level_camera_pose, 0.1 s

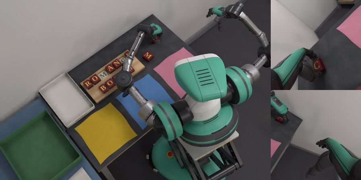R 406 1341 1078, 0 100 0, -47 0 88, 96, tips 15 -12 123, 21 106 124, 4 106 125, -13 107 122, -28 104 102. L 68 1493 1085, -11 99 12, -75 -1 -66, 45, tips 15 -17 124, 24 -77 125, 7 -77 125, -9 -40 58, -21 -40 52. Base. Camera 1520, -3 90 44, 100 4 0
R602835519500600500453500588096t500500500i500500500m500500500r500500500l500500500 L517873521489599512425499434045t500500500i500500500m500500500r500500500l500500500 B500500500

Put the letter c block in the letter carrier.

L517866521489599512425500434030t501484497i499509499m500508498r499499498
